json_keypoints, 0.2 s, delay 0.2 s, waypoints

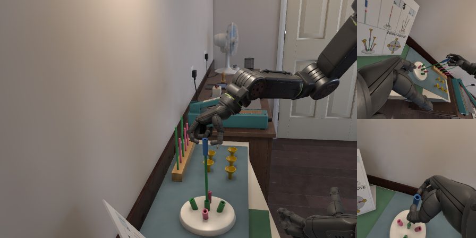R 526 -219 193, 24 48 -84, 90 -43 1, 17, tips 14 19 90, 14 60 92, 5 37 61, -8 33 53, -17 32 48. L 397 50 191, -22 -96 -15, -88 13 45, 81, tips 13 10 103, 18 -89 104, 3 -90 105, -11 -90 102, -24 -88 86. Base. Camera 678 455 533, -12 -93 -36, -99 15 -5
{"right": {"points": [497.1, -277.0, 294.3, 509.0, -211.5, 192.8, 542.2, -227.1, 193.2], "thumb": [14.0, 18.9, 90.2], "index": [14.2, 59.9, 91.8], "middle": [5.3, 36.6, 61.2], "ring": [-8.2, 33.0, 53.4], "little": [-17.4, 32.0, 47.7]}, "left": {"points": [423.4, 165.7, 209.0, 352.6, 56.6, 213.7, 441.4, 43.4, 168.3], "thumb": [12.7, 10.3, 103.3], "index": [17.7, -89.0, 104.3], "middle": [3.3, -89.5, 105.2], "ring": [-10.5, -90.1, 102.1], "little": [-23.6, -87.9, 85.7]}, "base": [0.0, 0.0, 0.000]}

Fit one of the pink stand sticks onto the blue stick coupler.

{"right": {"points": [488.5, -314.6, 330.7, 500.3, -250.1, 228.5, 533.7, -266.0, 229.0], "thumb": [13.9, 19.1, 90.1], "index": [14.3, 60.0, 91.8], "middle": [5.4, 36.7, 61.5], "ring": [-8.2, 33.1, 54.2], "little": [-17.4, 32.0, 48.6]}, "left": {"points": [422.9, 165.8, 209.3, 352.6, 56.4, 213.4, 441.7, 43.7, 168.5]}, "base": [-0.2, 0.5, 0.001]}
